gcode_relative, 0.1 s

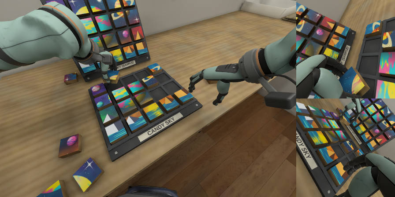R 471 -134 84, 0 -1 -100, 64 76 0, 61, tips 13 2 105, 18 76 105, 3 76 106. L 559 171 75, -2 0 -100, -100 5 2, 45, tips 13 -10 105, 18 -67 105, 3 -68 105. Base. Head 4 32. Camera 258 7 333, 61 6 -79, 7 -100 -3

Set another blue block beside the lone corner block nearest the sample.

T1 G91 G1 X-0.2 Y-0.4 Z0.0 A0.0 B0.0 C0.0 S61.6
T2 G91 G1 X16.1 Y-21.7 Z-1.4 A0.2 B0.5 C7.9 S30.5
